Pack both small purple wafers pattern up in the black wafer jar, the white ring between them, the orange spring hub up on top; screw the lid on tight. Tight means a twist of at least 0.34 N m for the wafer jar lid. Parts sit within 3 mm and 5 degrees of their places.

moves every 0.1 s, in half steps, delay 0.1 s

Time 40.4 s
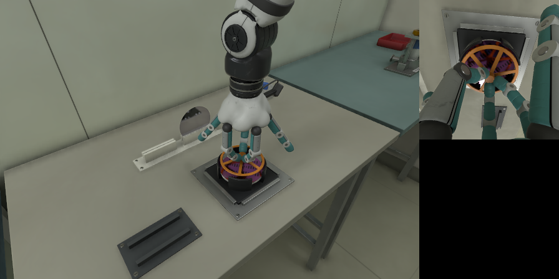C537 R515590355500600500477500403012t500487645i600468640m509511646r492512646l400468640e557439321

R504524498m496495497r502495497
R504518498t500505498m497497498r502496498
R502510499t500502499m499499499r501499499
R502504499t500499500m501500500r500501500
Rm501501500
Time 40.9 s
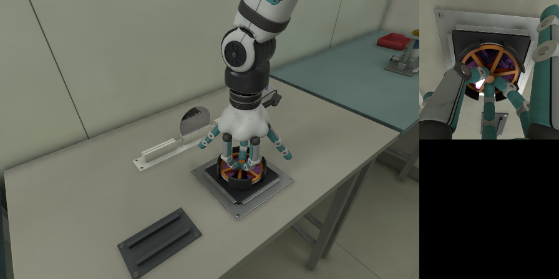C537 R515595354500600500477500403012t500486646i600468640m509512646r492511646l400468640e554443323

Rm501501500r500501500
R503500501t500499499m501501500r499501500
Rt500497499m502503500r498503500
Rr498504500
Rt500498500m503503500r498504500
R502494499m502503501r499502501
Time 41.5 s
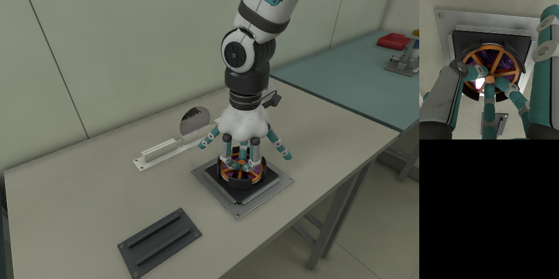C537 R515595355500600500477500403019t500483645i600468640m511514645r490515646l400468640e554443323

R504482498
R504466498t500499501i505498496m500500501l495498496
R502444499i509497493r499500500l494498496
R502428499t500499501i509497492
R503418501t500499501i507498494m499500500l492497493
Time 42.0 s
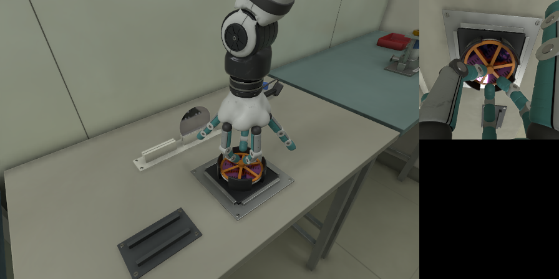C537 R515587354500600500477500403023t500481646i605466636m512516647r489516646l397466638e557439320

R503420501i504499496
R504436498i506498495l493498494
R504458498
R502480499
Rl499500499
